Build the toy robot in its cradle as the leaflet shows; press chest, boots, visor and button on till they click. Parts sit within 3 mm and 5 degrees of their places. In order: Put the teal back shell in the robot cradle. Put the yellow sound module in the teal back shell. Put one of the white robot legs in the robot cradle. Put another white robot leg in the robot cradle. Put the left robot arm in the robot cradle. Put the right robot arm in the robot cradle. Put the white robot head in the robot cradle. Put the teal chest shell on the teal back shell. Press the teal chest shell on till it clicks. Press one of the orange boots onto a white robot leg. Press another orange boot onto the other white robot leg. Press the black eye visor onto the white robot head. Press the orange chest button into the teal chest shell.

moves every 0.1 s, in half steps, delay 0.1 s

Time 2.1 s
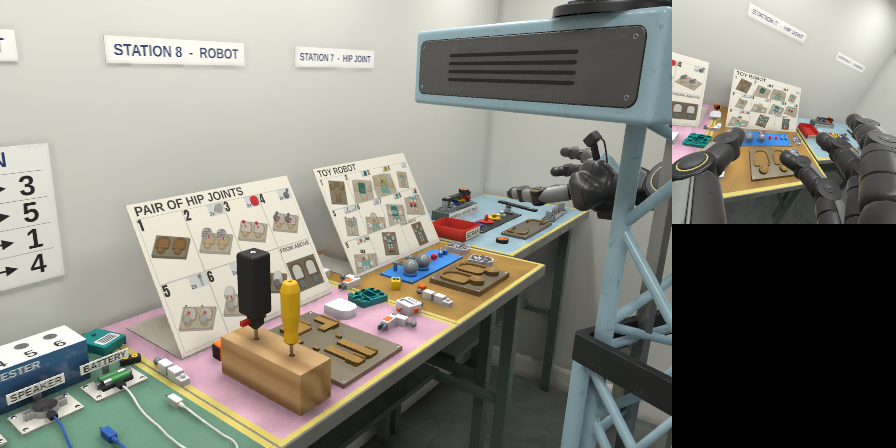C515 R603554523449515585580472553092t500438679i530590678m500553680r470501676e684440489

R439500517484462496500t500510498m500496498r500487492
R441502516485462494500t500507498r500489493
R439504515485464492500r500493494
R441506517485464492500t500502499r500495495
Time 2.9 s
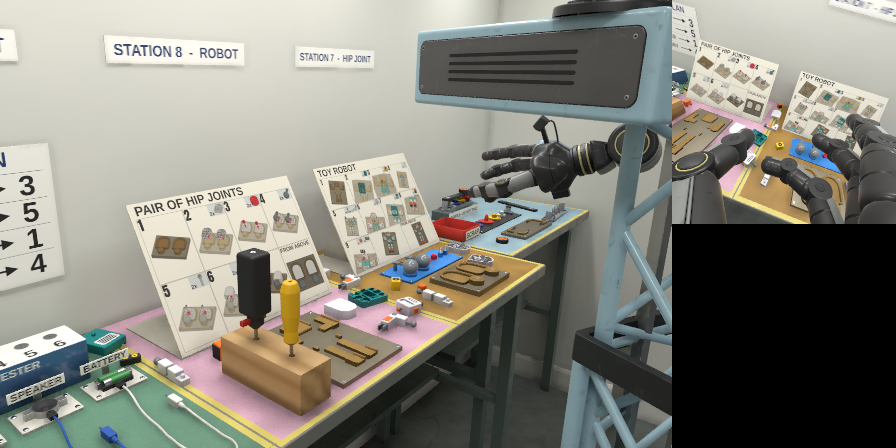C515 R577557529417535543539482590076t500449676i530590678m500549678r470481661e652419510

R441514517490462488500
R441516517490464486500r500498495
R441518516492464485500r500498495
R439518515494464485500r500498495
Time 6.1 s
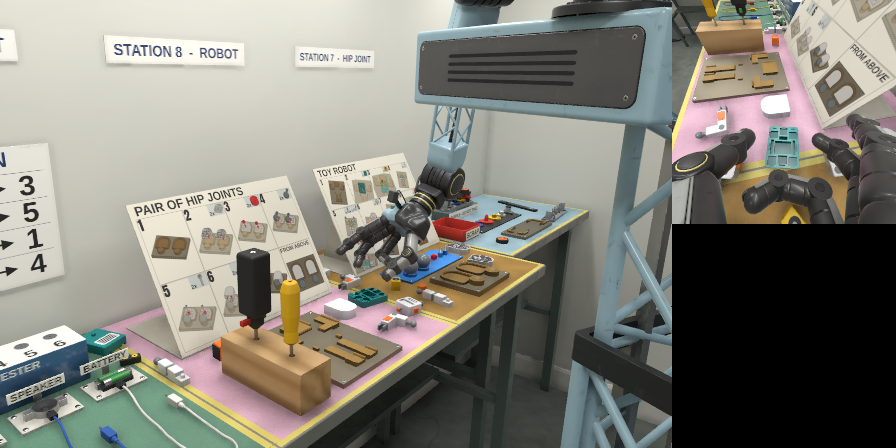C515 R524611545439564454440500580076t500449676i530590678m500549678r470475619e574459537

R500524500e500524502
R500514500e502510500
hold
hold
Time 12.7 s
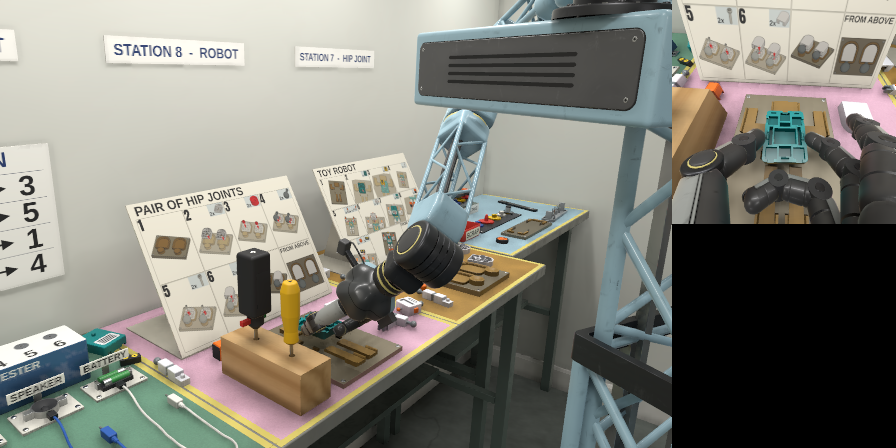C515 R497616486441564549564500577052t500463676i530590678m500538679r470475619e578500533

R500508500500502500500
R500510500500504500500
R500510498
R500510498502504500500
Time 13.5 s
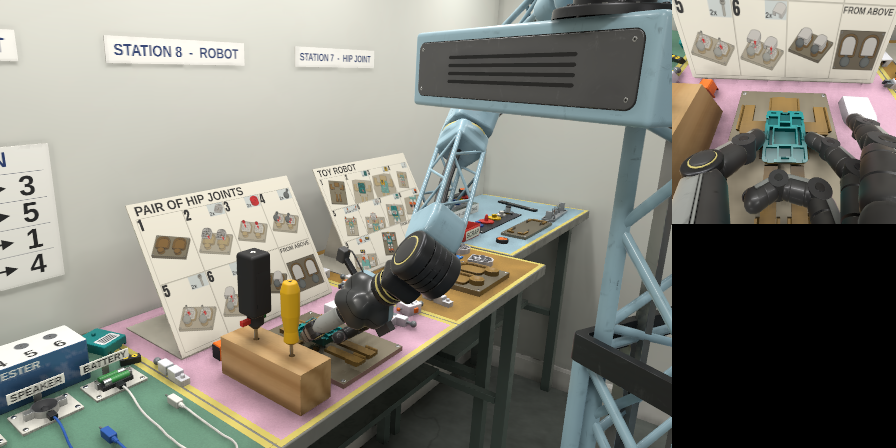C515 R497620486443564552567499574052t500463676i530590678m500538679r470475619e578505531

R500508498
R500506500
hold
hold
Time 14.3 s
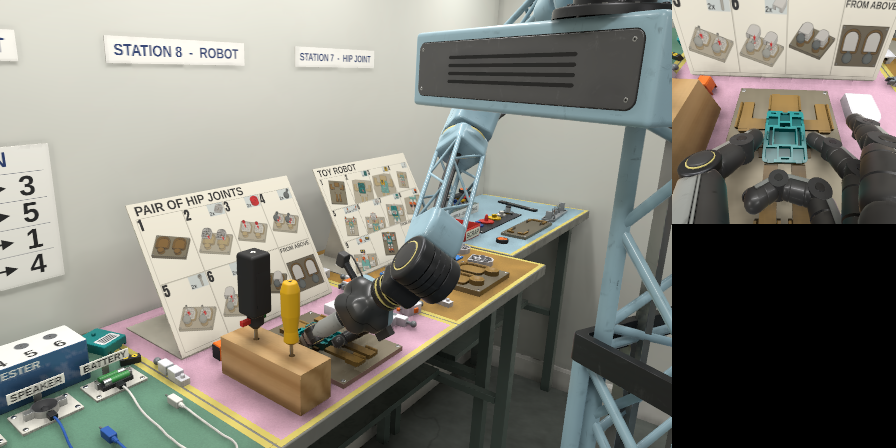C515 R497621486443564552567499574068t500453676i530590678m500545679r470475619e577505531

Rt500496500m500501499
Rt500505500m500497499
Rt500508500
hold
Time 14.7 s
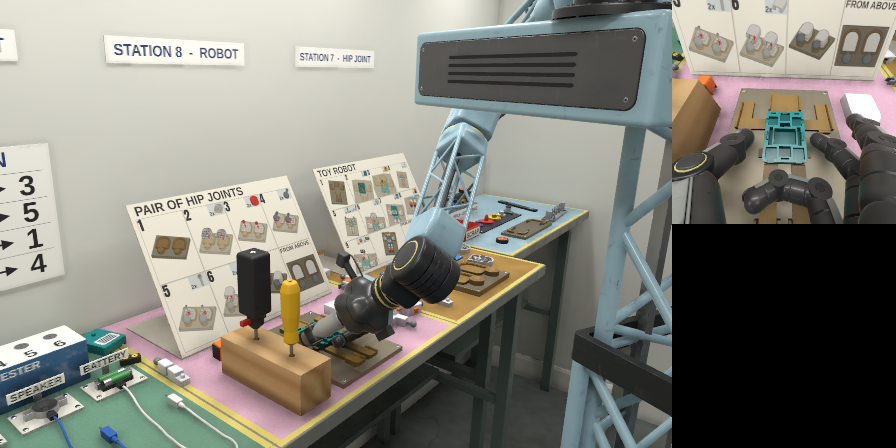C515 R497621486443564552567499574072t500450676i530590678m500545678r470475619e577505531

hold
hold
hold
R500488500
R500476500
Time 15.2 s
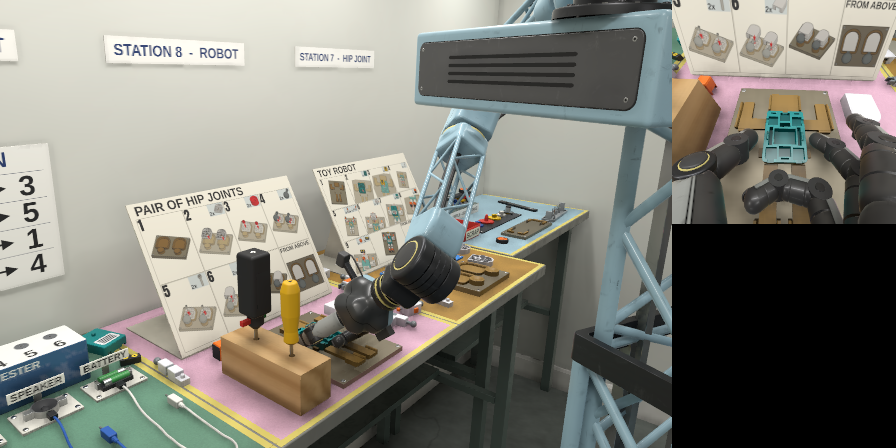C515 R497620486443564552567499574069t500453676i530590678m500545678r470475619e578505531

R503468505
R506466511
R516464529500496500500
R525466548500490500500
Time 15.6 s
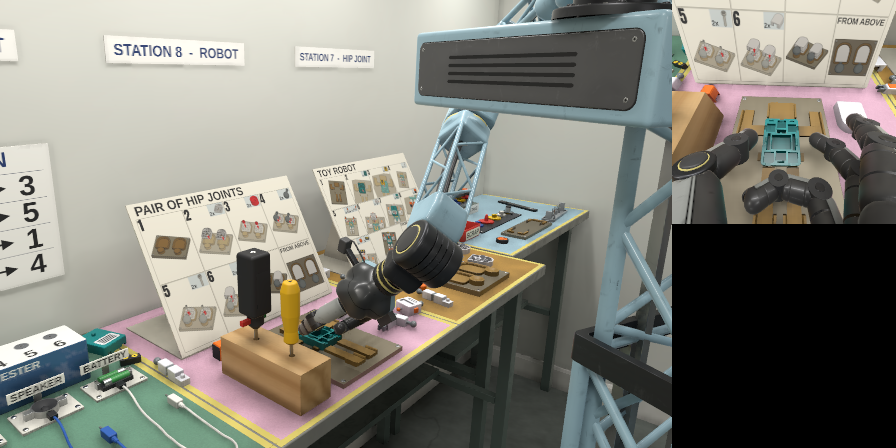C515 R499613489442564551566499575068t500453676i530590678m500545678r470475619e580497534

R538468572500484500500
R548474588500480500500
R552478597500476500500
R556484601498474500500
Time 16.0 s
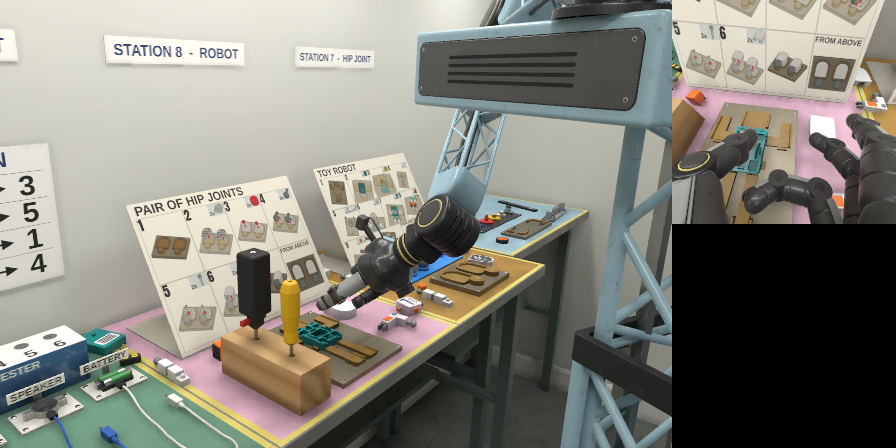C515 R508607506436563543555499583068t500453676i530590678m500545678r470475619e592475537

R557488604498472500500
R557494606498472500500
R556498601498472500500e581438488
R554500597500474500500
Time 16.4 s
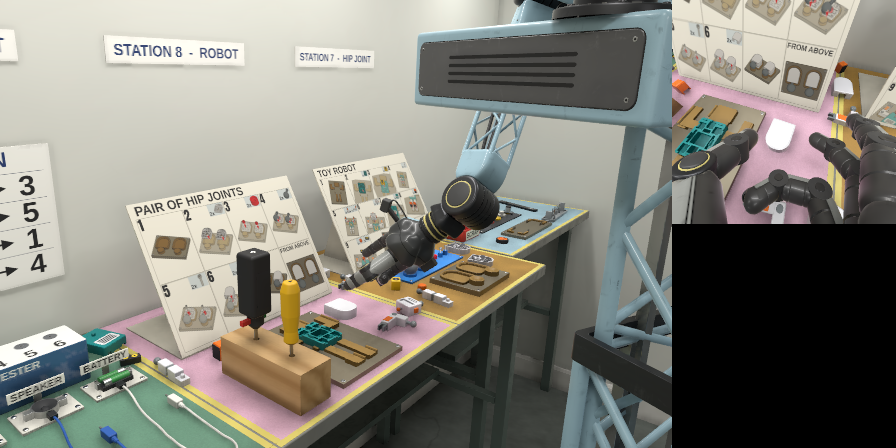C515 R520605527429564529538500593068t500453676i530590678m500545678r470475619e609458536

R550502588500476500500
R545504579500480500500
R541506575500482500500e529488492
R539512575500482500500e471484506
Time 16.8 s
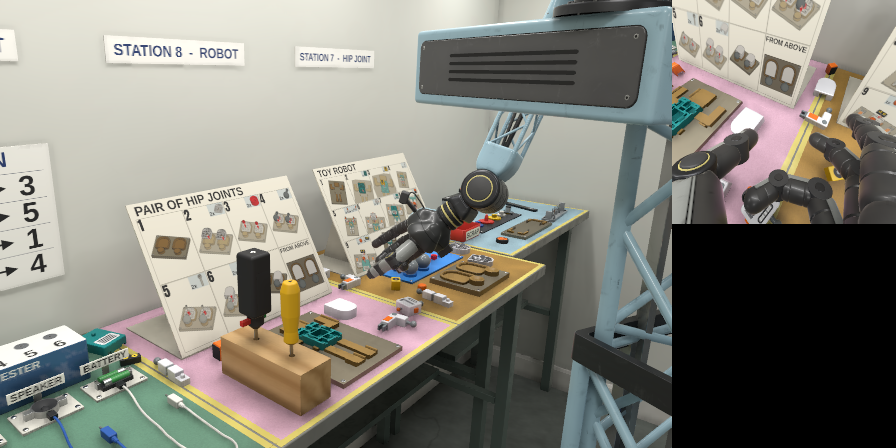C515 R530606544425564518523500597068t500453676i530590678m500545678r470475619e623454533

R537514576500480498500e431482514
R535516566498482498500e442494512
R530516555498488500500e460508508
R524520542500494500500e479516505
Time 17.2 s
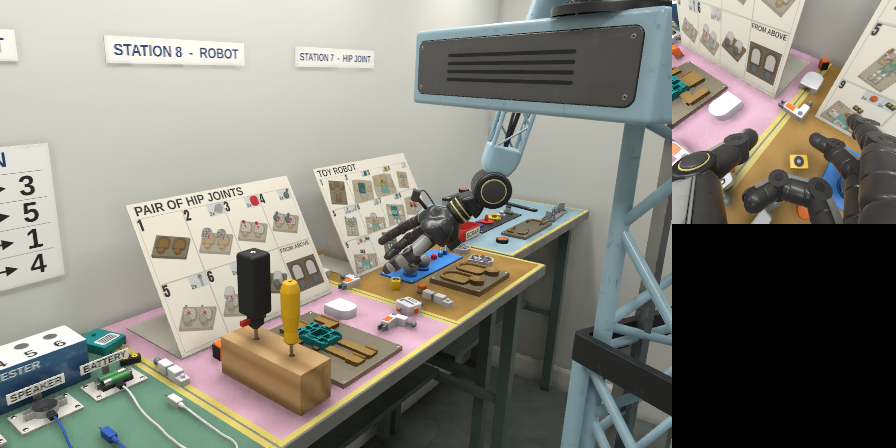C515 R538609558424564508510501599068t500453676i530590678m500545678r470475619e611453535

R516520531502496498500
R508520515
R503516507500500500500
hold
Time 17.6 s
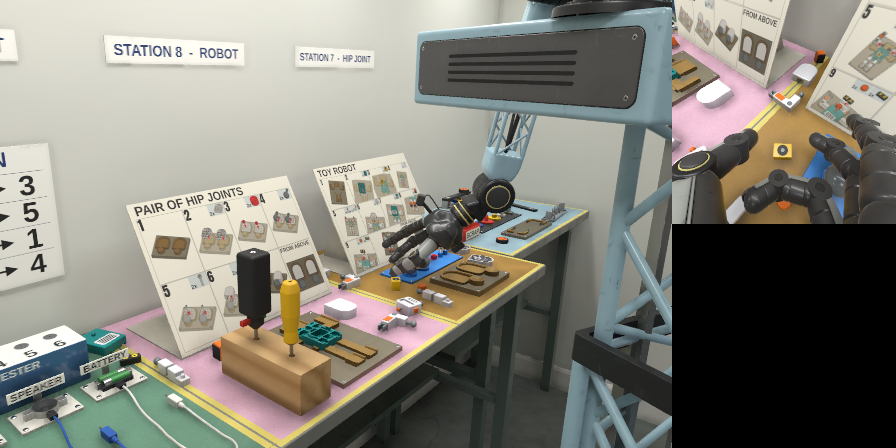C515 R540613562424564506508500600068t500453676i530590678m500545678r470475619e609457536

R500502500
hold
hold
Rt500510500m500490500
hold
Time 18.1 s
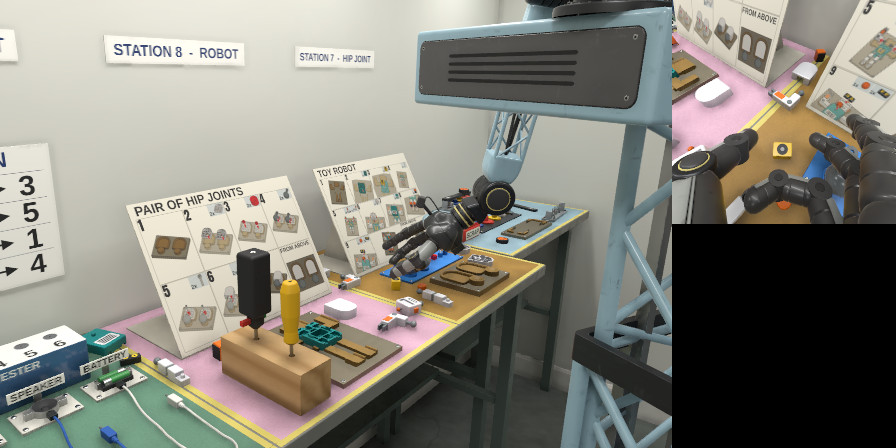C515 R540614562424564506508500600065t500455676i530590678m500543678r470475619e609457536

hold
hold
hold
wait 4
R500508500
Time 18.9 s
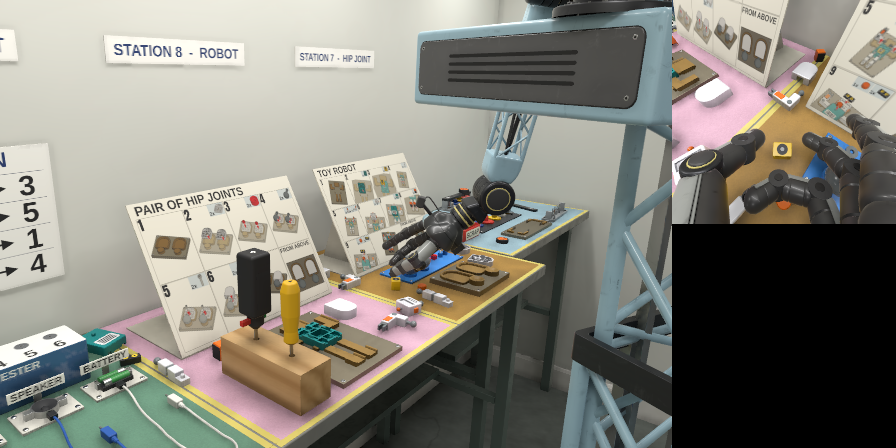C515 R540614562424564506508500600049t500463676i530590678m500535678r470475619e609457536

R500516500500498500500
R500526498
R500530498
R502528498
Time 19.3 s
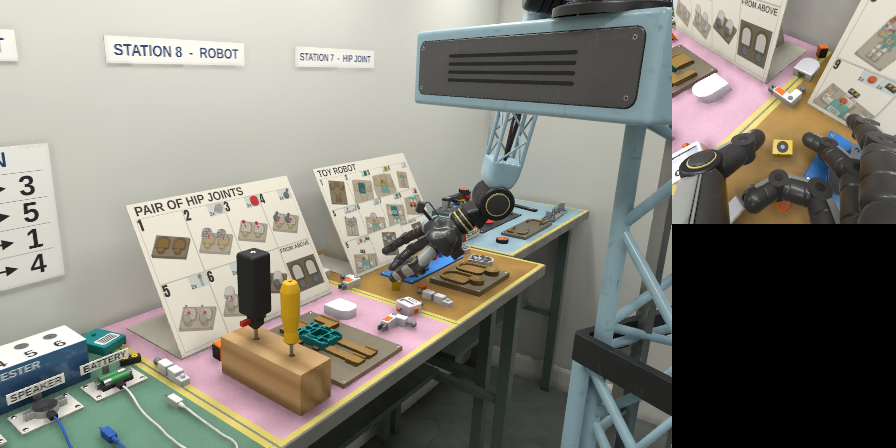C515 R540619562424564505507500600049t500463676i530590678m500535678r470475619e608462536

R502522500
R500516500
R500510502
hold
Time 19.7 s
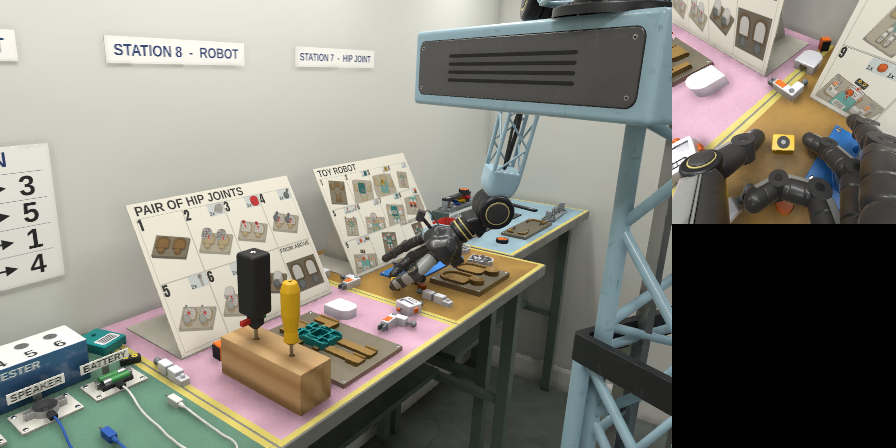C515 R540622562424564506507500600049t500463676i530590678m500535678r470475619e608466536

R500502500
Rm500500499
Rm500501499
hold
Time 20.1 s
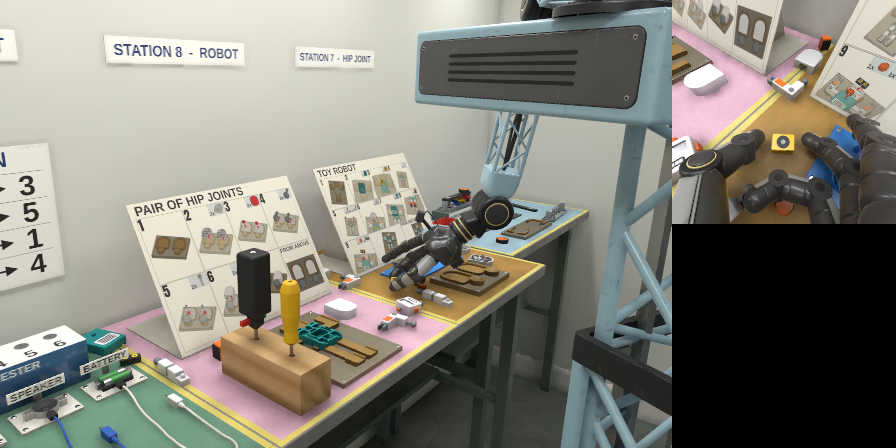C515 R540622562424564506508500600047t500463676i530590678m500533678r470475619e608466536

Rt500515500m500491500
Rm500493502
hold
R500500498500498500500
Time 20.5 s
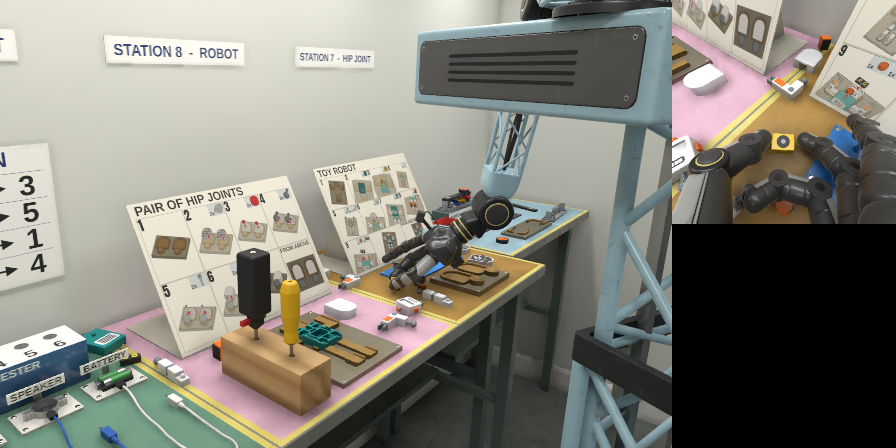C515 R540623562424564506508500600029t500475676i530590678m500528679r470475619e608466536

Rt500502500
R500500500t500502500m500498500
Rt500503500m500496500
Rt500504500
Rm500495500
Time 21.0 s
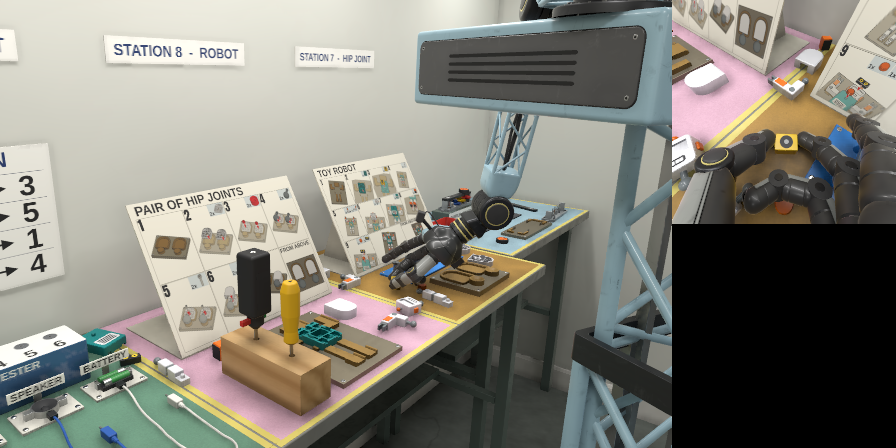C515 R540622562424564505507500600027t500477676i530590678m500527680r470475619e608466536

Rt500504499m500495500
Rt500503498m500494500
hold
hold
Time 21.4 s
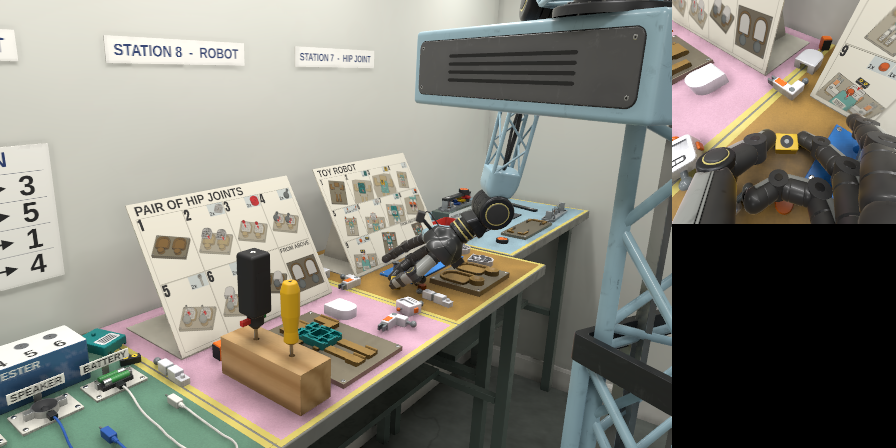C515 R540622562424564505507500600026t500478676i530590678m500527681r470475619e608466536

hold
hold
hold
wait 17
R498490500e510492499
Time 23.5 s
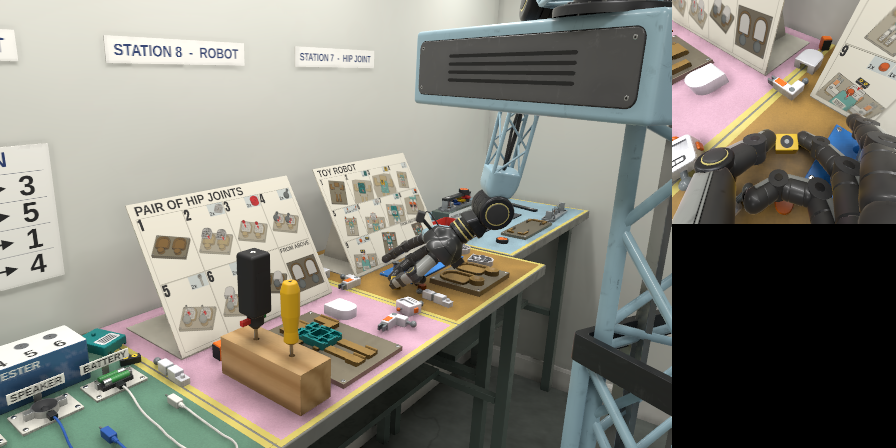C515 R540622562424564505507500600026t500478676i530590678m500527681r470475619e608466536

R498478498
R495466491500502500500
R489462480
R475458462500506500500
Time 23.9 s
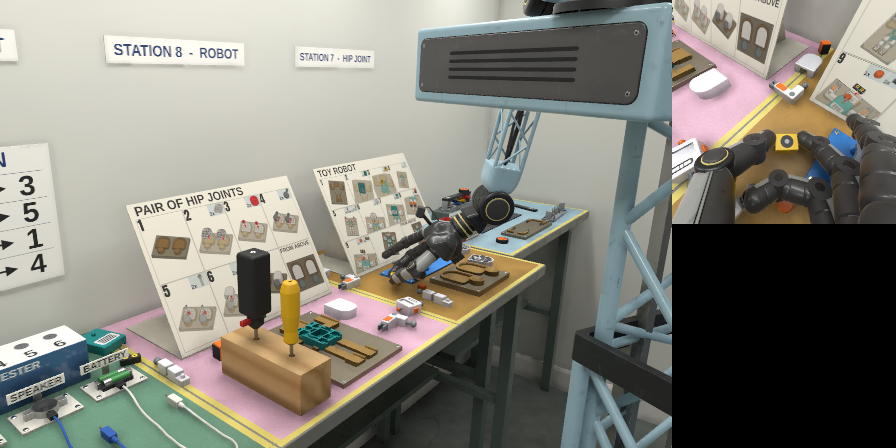C515 R539617561424565506508500600026t500478676i530590678m500527681r470475619e610460536

R466458442500512500500
R462464432500516500500
R460472429502516500500e548498489
R458478429502516502500e527506494
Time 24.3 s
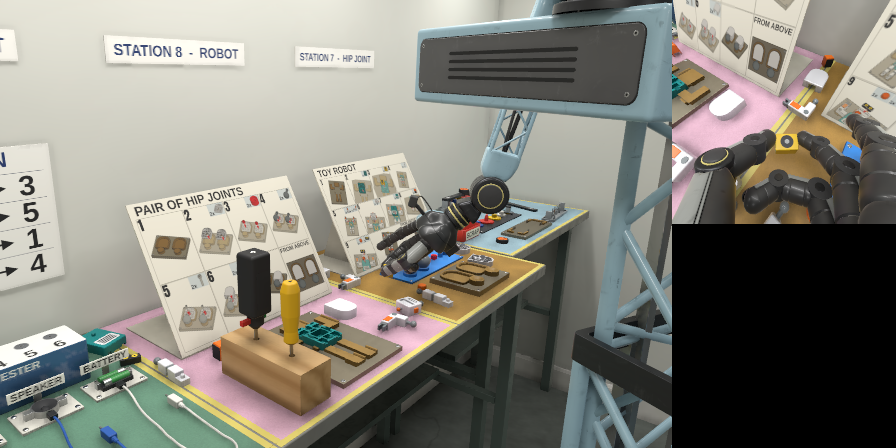C515 R532610549425565513517499599026t500478676i530590678m500527681r470475619e618455534

R458482427500516502500e490502502
R456486429500516500500e460502508
R453492420500520500500e442512512
R449492409502524500500
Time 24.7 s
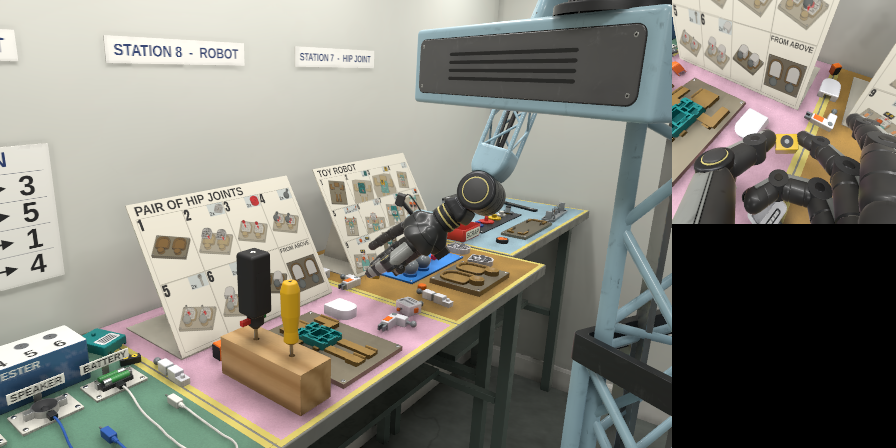C515 R523606534427564523529499596026t500478676i530590678m500527681r470475619e611455535

R445494405502524500500
R442498402502526498500
R444502403502526498500
R445504405502524498500
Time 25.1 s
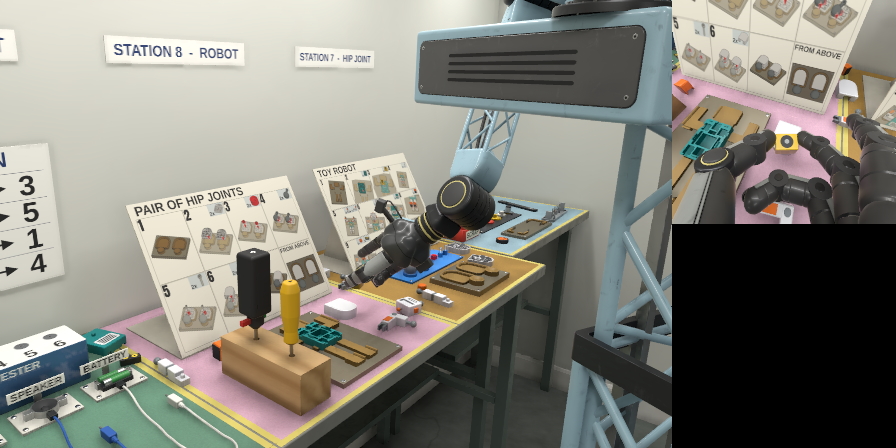C515 R511605514433564537546497589026t500478675i530590678m500527681r470475619e594466538

R448508411502522500500
R453512420502520500500
R460514431502518500500
R466516442500514500500e444572484
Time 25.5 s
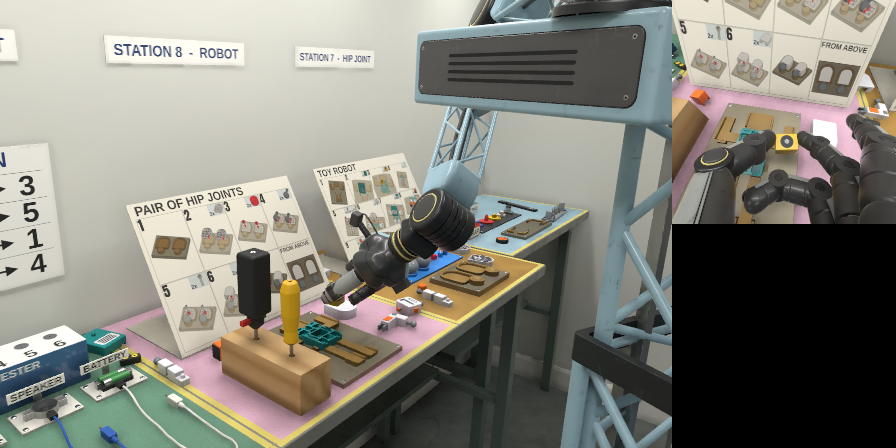C515 R501607496440565547559496581026t500478675i530590678m500527681r470475619e580484536

R472518455500508500500e458560484
R480518469502504500500e472548486
R489518482e481534489
R495516491500502502500
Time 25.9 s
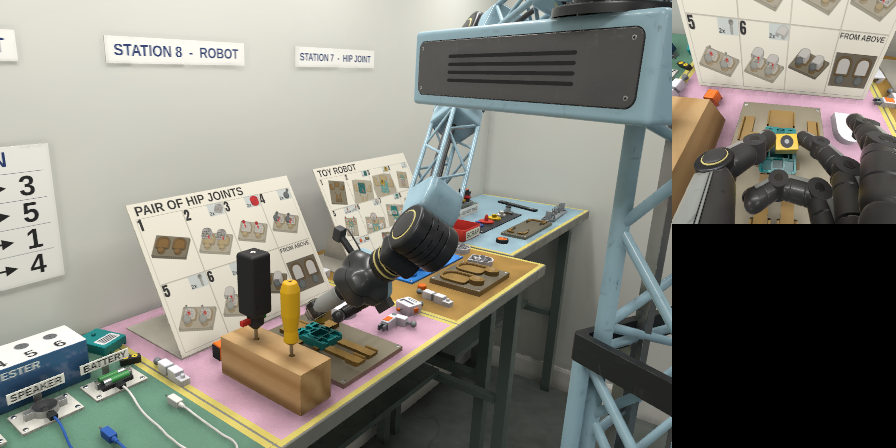C515 R496611488443564551563495577026t500478675i530590678m500527681r470475619e573494533

R499512496
R500504500500500500500
hold
hold
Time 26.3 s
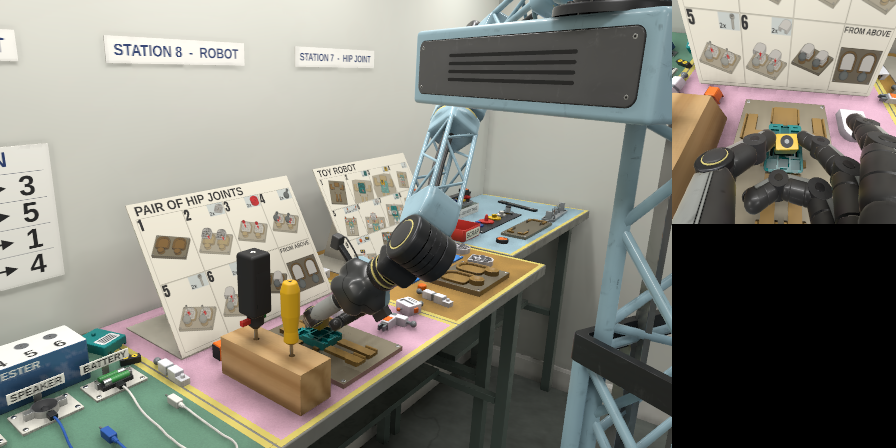C515 R495613488443564551564496577026t500478675i530590678m500527681r470475619e573496533

hold
R500502500500502500500
R500504498
R498506498500504498500
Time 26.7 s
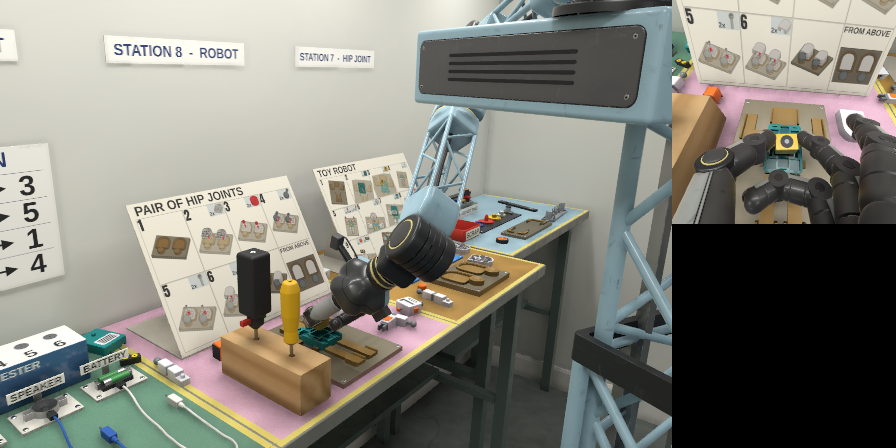C515 R495613487443564552565496576026t500478675i530590678m500527681r470475619e573497533

R498506500
R498504500502504498500
R500504500502504498500
R500504500500504498500
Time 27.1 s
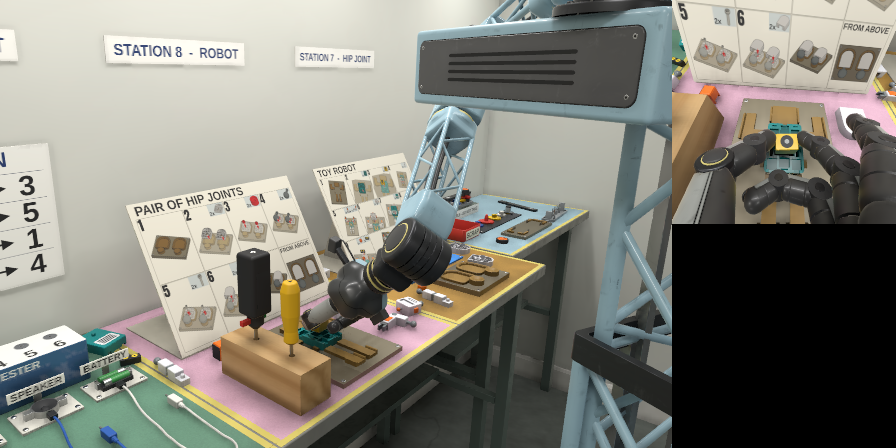C515 R495615487446564554567494574026t500478675i530590678m500527681r470475619e571499532

R500504500500504500500
R500504498500506500500
R498504498
R498506500502502498500
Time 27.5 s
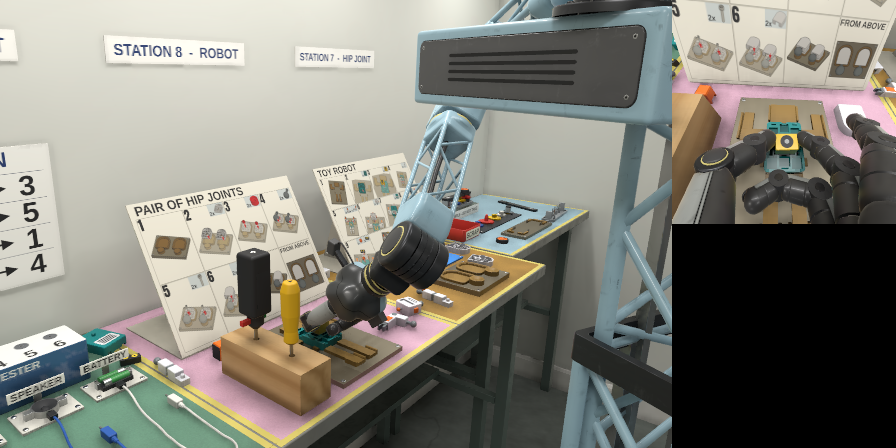C515 R495616487448565555569494572026t500478675i530590678m500527681r470475619e571501531

R500506500502502498500
R500506500
R500506502
hold
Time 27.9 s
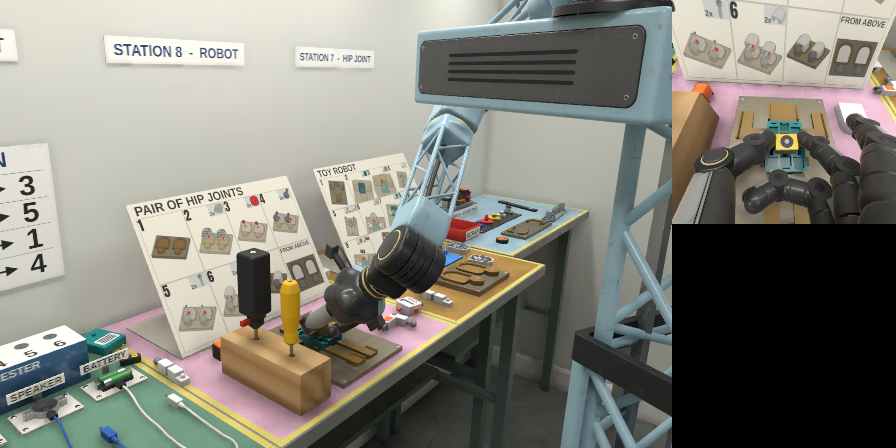C515 R495617487449565557570493571026t500478675i530590678m500527681r470475619e570503531

R500502500
hold
hold
Rt500497500m500498499
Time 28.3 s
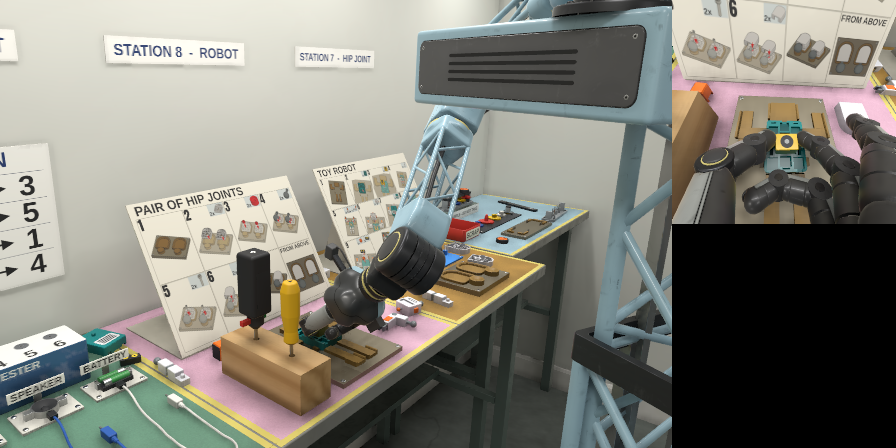C515 R495617487449565557570493571026t500478675i530590678m500527681r470475619e570503531

Rt500486499m500506498
hold
Rt500486499m500506498
Rt500496500m500502498
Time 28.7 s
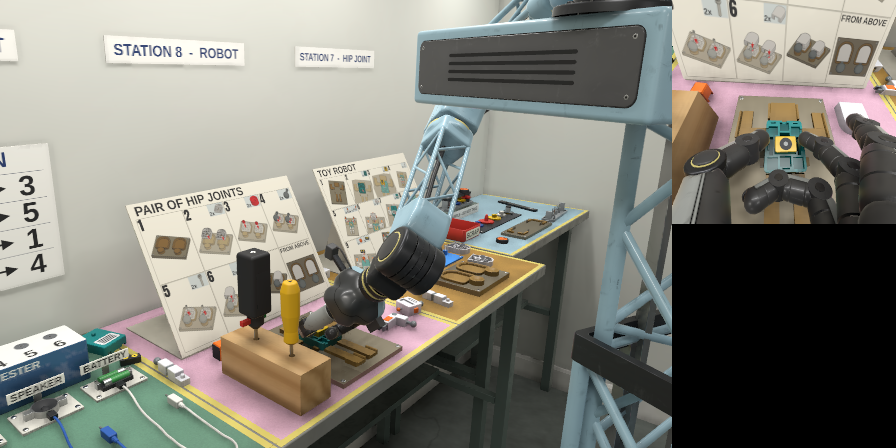C515 R495617487449565557570493571043t500465675i530590678m500532679r470475619e570503531

Rt500501501m500499499
Rt500504501
hold
hold
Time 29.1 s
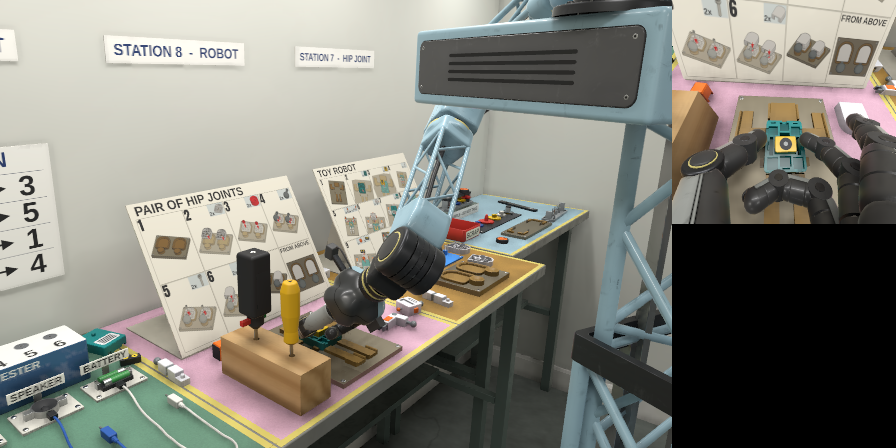C515 R495617487449565557570493571041t500466676i530590678m500531678r470475619e570503531

hold
hold
R500488500
R502476500
R504470503
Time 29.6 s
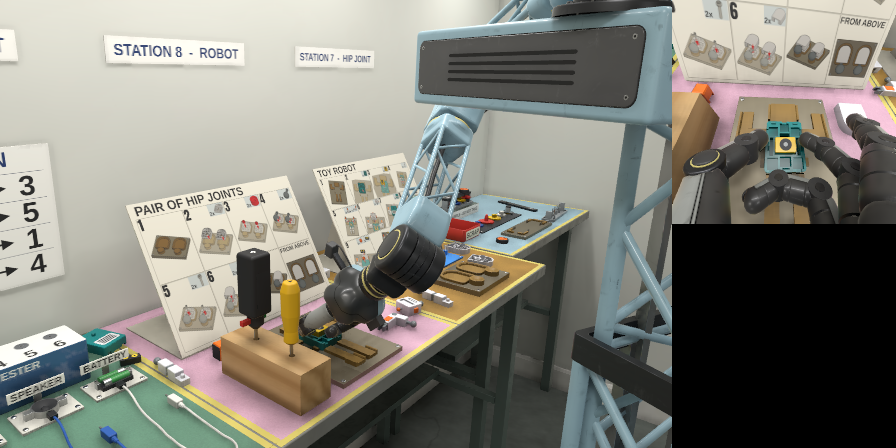C515 R495615487449565557570493571041t500467676i530590678m500531678r470475619e571501531

R509470507
R524474518
R540476532498500502500
R558478547498502502500
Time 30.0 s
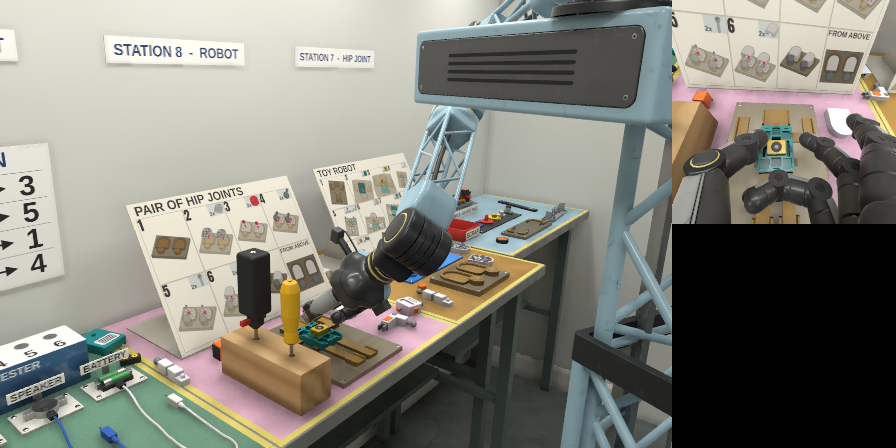C515 R500609491449565556570493571041t500467676i530590678m500531678r470475619e576494534

R572480559498502502500
R583486565500502502500
R589490570500502502500
R589494570498502502500
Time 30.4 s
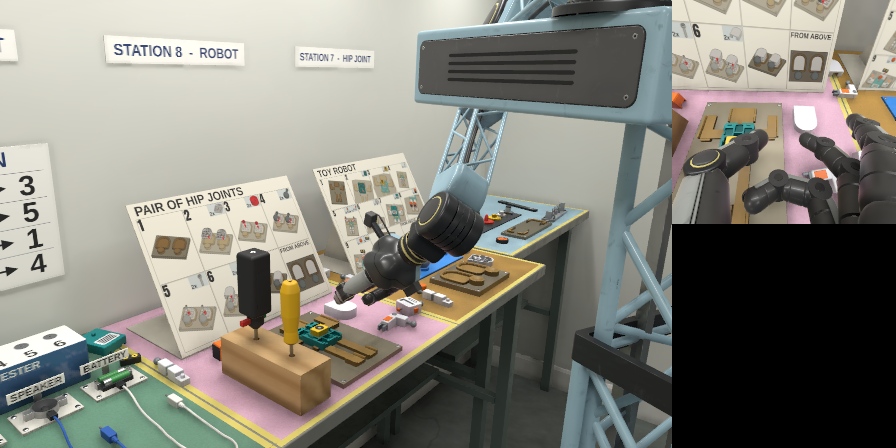C515 R517606504449564557571495570041t500467676i530590678m500531678r470475619e593481537

R588496572497504504500
R588500572497504504500
R588504572
R587508569498502502500
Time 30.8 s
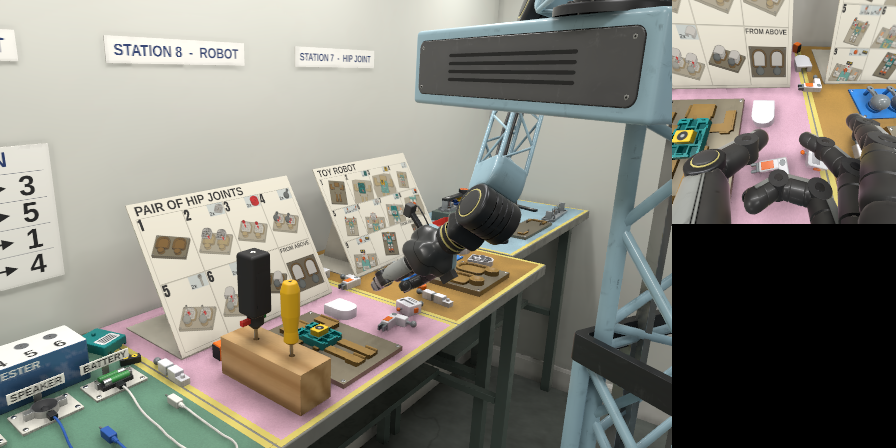C515 R536606519448564557572498569041t500467676i530590678m500531678r470475619e612469536

R585510567498504502500
R579512564
R571516555498502502500
R558518547
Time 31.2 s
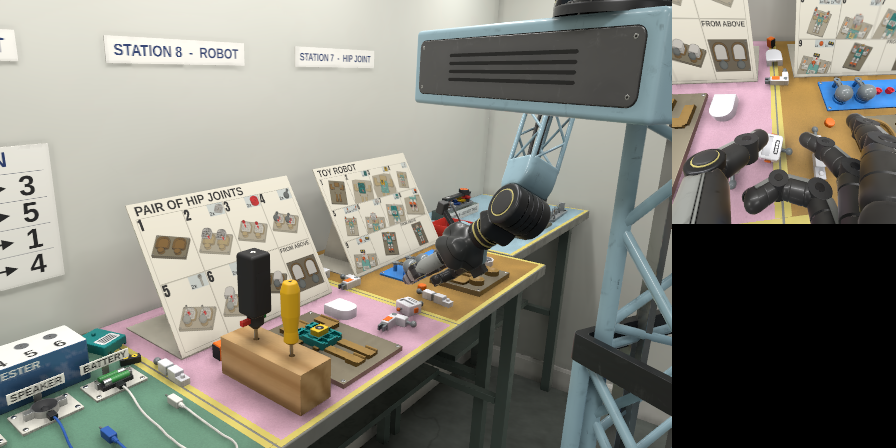C515 R553608532448564557574500567041t500467676i530590678m500531678r470475619e626462532

R549520540e532492491
R536520530e515504494
R525520520500502500500
R515520510
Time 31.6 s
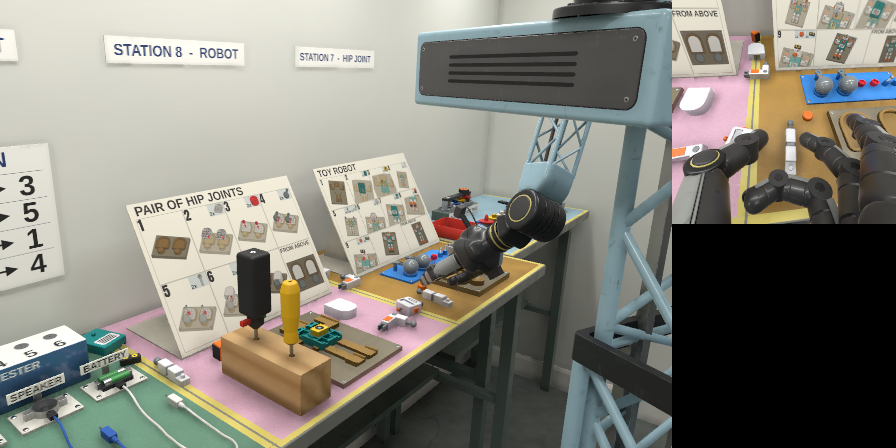C515 R561613539448564557574500567041t500467676i530590678m500531678r470475619e631463530

R506518503
R502508502500500500500
hold
hold
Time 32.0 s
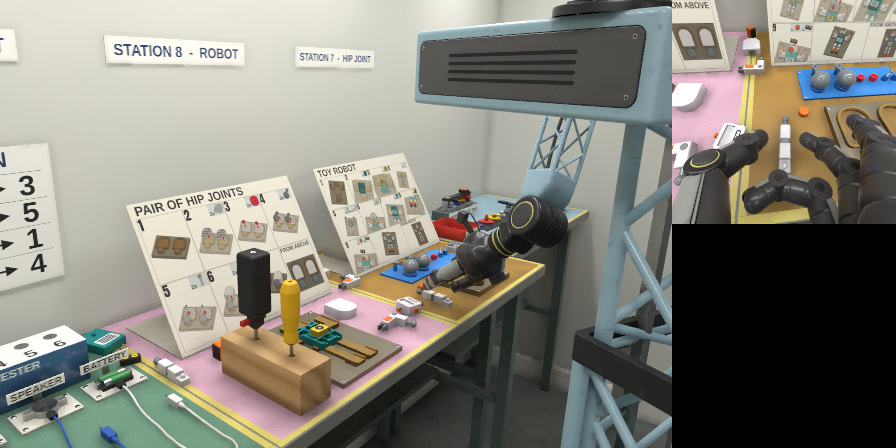C515 R562615540448564557574500567041t500467676i530590678m500531678r470475619e632465530

hold
R500508500
R502516500500498500500
R504524503
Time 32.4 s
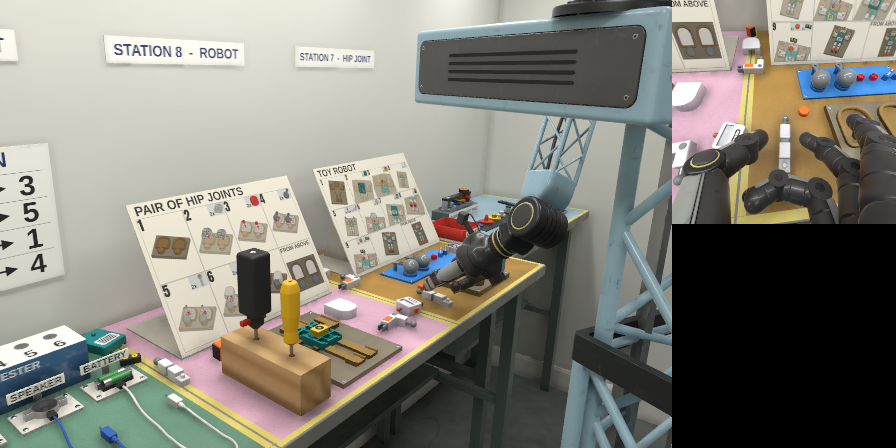C515 R563617540448564556574500567041t500467676i530590678m500531678r470475619e632466530

R504528503
R500528500
R500524500
R500516500
